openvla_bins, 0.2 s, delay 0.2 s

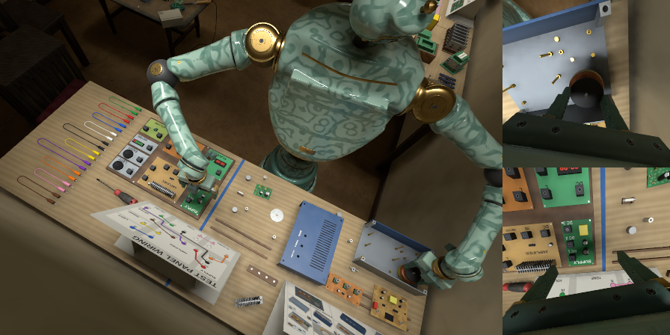R -185 81 953, -9 45 89, 94 34 -7, 110. L 588 383 957, -15 47 87, 59 75 -30, 55. Base. Camera 1034, 10 -44 -89

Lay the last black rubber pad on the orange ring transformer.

128 128 128 128 128 128 255 128 130 131 128 128 128 121 128 128 128
